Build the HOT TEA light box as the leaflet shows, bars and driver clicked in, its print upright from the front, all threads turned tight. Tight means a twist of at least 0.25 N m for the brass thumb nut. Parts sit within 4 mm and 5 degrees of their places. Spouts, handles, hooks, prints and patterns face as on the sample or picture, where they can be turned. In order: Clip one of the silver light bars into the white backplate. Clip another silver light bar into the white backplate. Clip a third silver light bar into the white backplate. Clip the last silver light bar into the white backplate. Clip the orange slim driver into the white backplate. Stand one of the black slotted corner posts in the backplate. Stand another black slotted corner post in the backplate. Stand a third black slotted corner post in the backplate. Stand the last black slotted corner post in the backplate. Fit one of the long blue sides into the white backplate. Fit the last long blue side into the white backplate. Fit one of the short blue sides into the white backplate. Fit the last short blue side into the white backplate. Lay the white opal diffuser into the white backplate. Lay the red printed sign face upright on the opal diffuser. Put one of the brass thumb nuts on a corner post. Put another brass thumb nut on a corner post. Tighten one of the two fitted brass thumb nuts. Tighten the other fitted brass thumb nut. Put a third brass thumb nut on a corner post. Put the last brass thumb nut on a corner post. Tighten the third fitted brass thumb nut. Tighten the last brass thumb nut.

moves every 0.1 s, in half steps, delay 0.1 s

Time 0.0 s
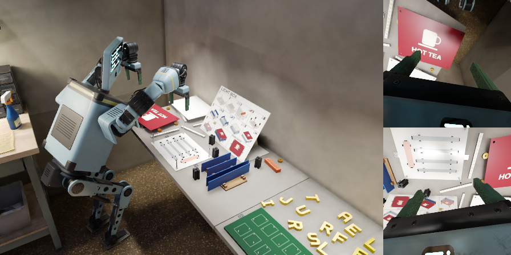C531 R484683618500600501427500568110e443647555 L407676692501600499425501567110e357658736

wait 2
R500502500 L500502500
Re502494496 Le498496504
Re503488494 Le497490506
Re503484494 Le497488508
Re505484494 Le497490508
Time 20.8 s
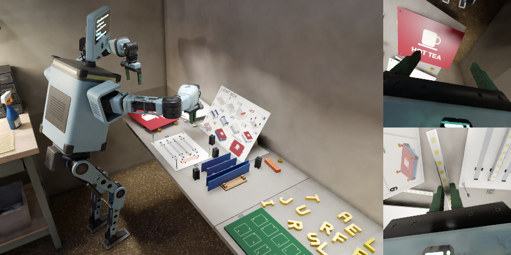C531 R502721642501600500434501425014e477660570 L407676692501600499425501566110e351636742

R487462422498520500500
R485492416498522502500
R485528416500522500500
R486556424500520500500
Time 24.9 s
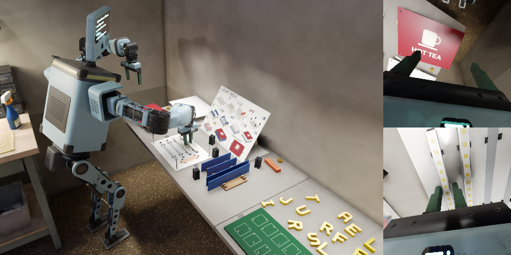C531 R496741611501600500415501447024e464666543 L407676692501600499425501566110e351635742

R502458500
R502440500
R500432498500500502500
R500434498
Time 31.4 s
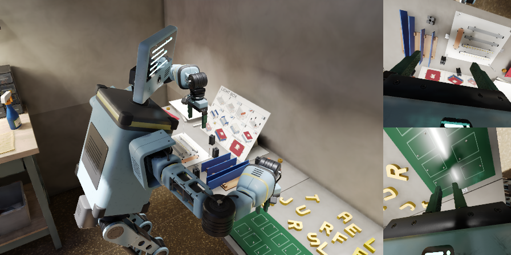C531 R573722461501600499404500471024e522664403 L508676563500600499445501583110e466636626

hold
L501504510500500500460
L500510520500500500460
L499520540500502500460
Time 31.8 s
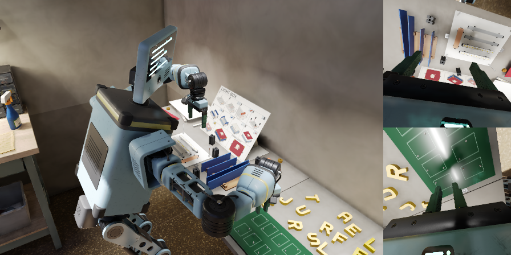C531 R573722461501600499404500471024e522664403 L508676564500600499445501583100e466636627

L499530558500502500460
L499538576500502500460
L498544586500502500462
L498548592500502500500
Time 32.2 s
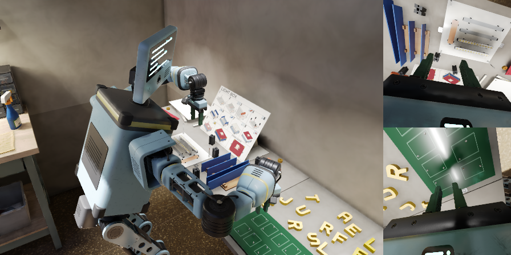C531 R573722461501600499404500471024e522664403 L508683577501600499446501584052e461641635

L498546592500502500500
L500546593502504500500e451532543
L500548593e452526537
L500548593500502500500
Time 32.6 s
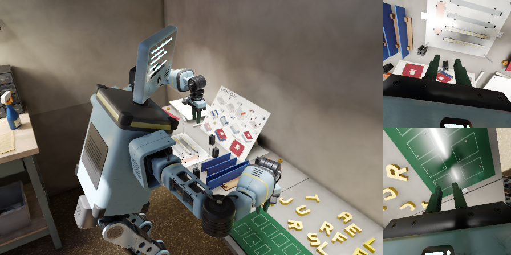C531 R573722461500600499404500471024e522664403 L507693597501600499448501585032e451649645

L500546593500502500500
L500546593
L500546593502502500500
L500548593502504500500
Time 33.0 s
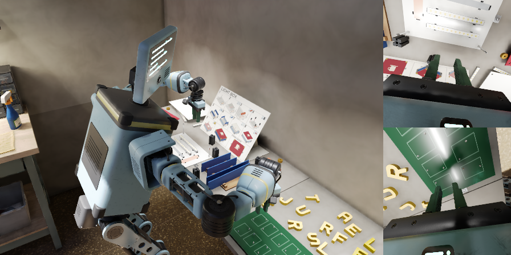C531 R573722461501600499404500471024e522664403 L507704617500600499449501586032e441656652

L500546593
L500548593500502500500
L498548592500502500500
L500546591e481514506
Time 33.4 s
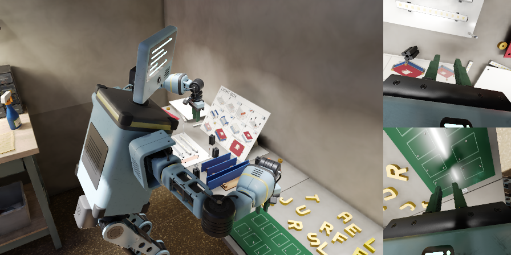C531 R573722461501600499404500471024e522664403 L507714637500600499451501587032e434662655

L500548593502502500500e485512504
L500546589502504498500
L499548582
L500542566
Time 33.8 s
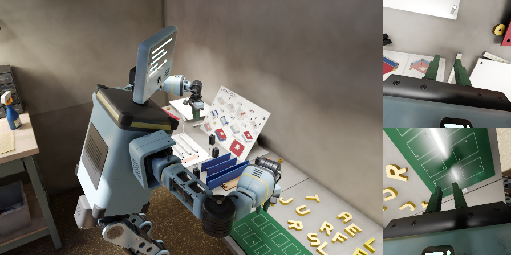C531 R573722461500600499404500471024e522664403 L507724656500600499453501588032e430665656

L501540548500502500500
L499528526
L501518512
L500508502
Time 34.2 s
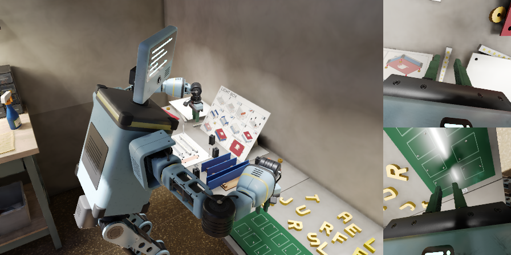C531 R573722461501600499404500471024e522664403 L507731665500600499453501589032e431669656

hold
L500500500
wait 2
L500504500
L500512500
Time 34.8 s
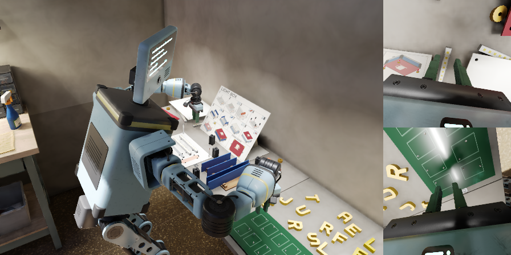C531 R573722461501600499404500471024e522664403 L507732666500600499453501588032e431669656

L500522500
L500530500502500500500
L500536500
L500536500
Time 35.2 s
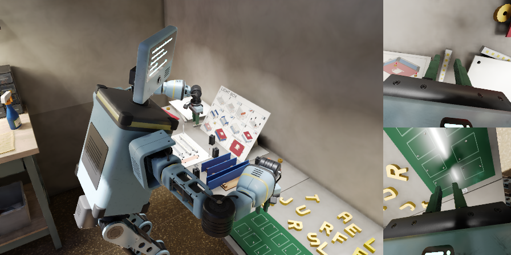C531 R573722461501600499404500471024e522664403 L507736666500600500453500588032e431671656

L500526500
L500516500
L500506500
hold
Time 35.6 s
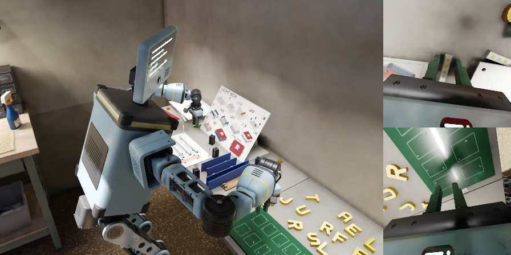C531 R573722461501600499404500471024e522664403 L507742666500600500453500588032e432674655

L500500500500500500468
hold
hold
hold
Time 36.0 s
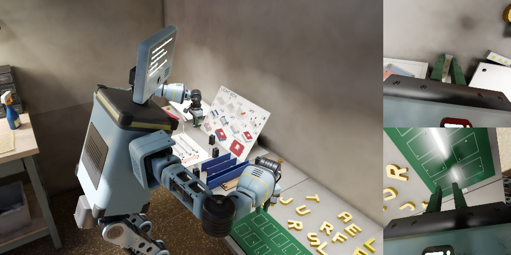C531 R573722461501600499404500471024e522664403 L507742666500600500453500588015e432674655

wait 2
L500488500
L500474500
L500452500
L500432500
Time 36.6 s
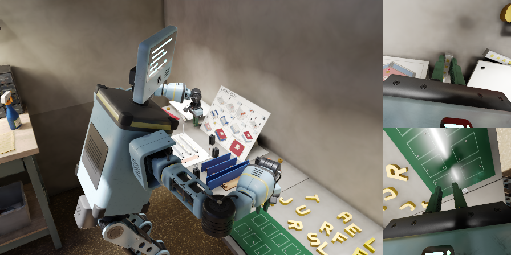C531 R573722461501600499404500471024e522664403 L507740666500600500453500588014e432673655

L500412502
L500400500
L494402495500496500500
L487414492500494500500e490458503
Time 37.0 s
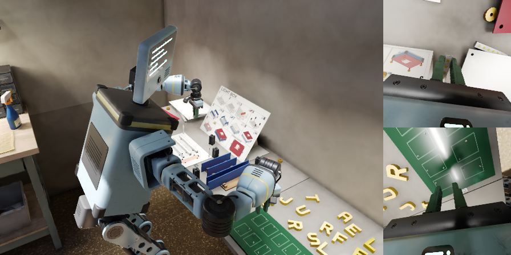C531 R573722461501600499404500471024e522664403 L507722666500600500453500589014e431666656

L474440483500486500500
L459466471500478500500
L444496459500472502500
L437510453498466500500
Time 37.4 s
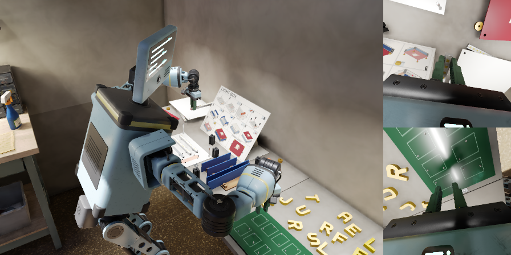C531 R573722461500600499404500471024e522664403 L501709662501600501445500583014e425660658

L438520447498464500500
L442522445498464500500
L448520444500464500500
L454520442500462500500
